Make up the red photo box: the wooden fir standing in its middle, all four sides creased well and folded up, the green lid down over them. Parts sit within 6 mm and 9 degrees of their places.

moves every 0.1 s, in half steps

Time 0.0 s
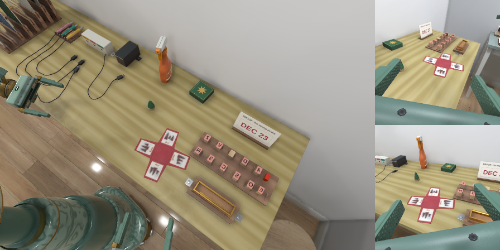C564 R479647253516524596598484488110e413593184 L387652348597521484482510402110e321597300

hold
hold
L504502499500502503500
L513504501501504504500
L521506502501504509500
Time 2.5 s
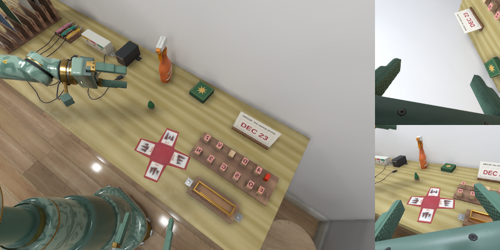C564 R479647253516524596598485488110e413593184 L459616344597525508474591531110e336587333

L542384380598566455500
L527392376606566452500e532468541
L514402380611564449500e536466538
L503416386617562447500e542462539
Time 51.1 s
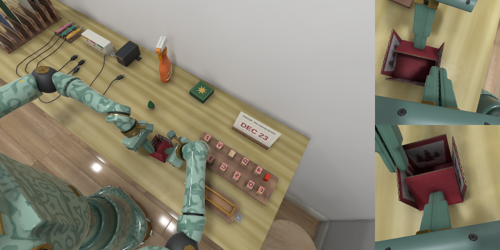C564 R482706318446579528547501588000e500655232 L469696316541587472454493412001e381641362

R480522509501500502500
R485522506
R489520505
R494512502
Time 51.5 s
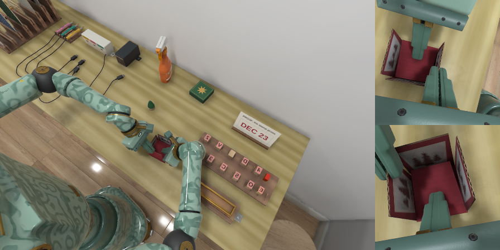C564 R479710320445579529547501588000e498658234 L469696316541587472454493412001e381641362

hold
hold
L502500499500502500513
hold
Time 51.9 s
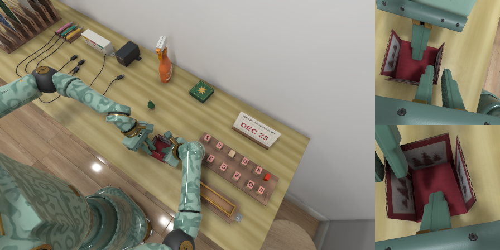C564 R479710320446579529547500588000e498658234 L469696315541587471453493412014e381641362

L500498500500500500500
L498494501
L500474503
L500452510500498500500
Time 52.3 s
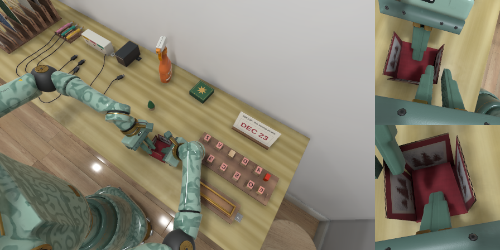C564 R479710320446579529547500588000e498658234 L469693316541587472453493412014e381640362

L494442541501494502500
L489448574503488505532
L484466602505484507500
L483482615506482508500
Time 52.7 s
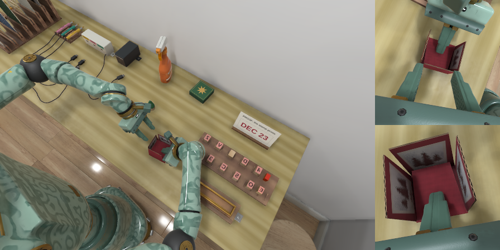C564 R479710320446579529547500588000e498658234 L466684332541589478462494408046e376632366

L482494618507482507500
L482500618507482507500
L481504616506482508500
L481506616506480508500
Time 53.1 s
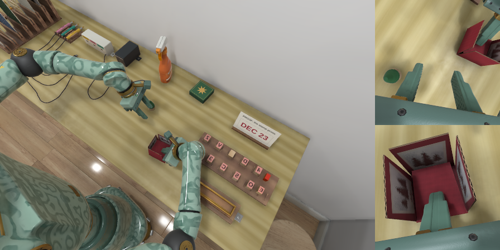C564 R479710320446579529547500588000e498658234 L463684357538591487475497403046e370629370

L482520613507482507500
L482536603506484505500
L486546578505488504500
L492542552504490502500
